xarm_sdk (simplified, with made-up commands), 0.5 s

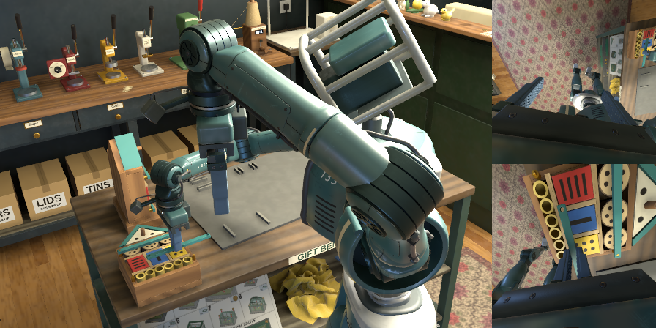R 459 -208 111, 0 0 -100, 40 -92 0, 11. L 327 228 535, 0 0 -100, 0 -100 0, 110. Base. Camera 319 911 935, -4 -88 -48, -100 8 -5
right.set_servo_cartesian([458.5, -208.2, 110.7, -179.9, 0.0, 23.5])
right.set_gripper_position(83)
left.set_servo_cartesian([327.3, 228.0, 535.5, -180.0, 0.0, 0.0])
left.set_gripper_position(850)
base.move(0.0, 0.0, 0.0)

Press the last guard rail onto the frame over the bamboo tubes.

right.set_servo_cartesian([498.5, -160.8, 110.0, -180.0, -0.3, 22.9])
right.set_gripper_position(0)
left.set_servo_cartesian([327.2, 228.1, 535.4, -180.0, 0.0, 0.0])
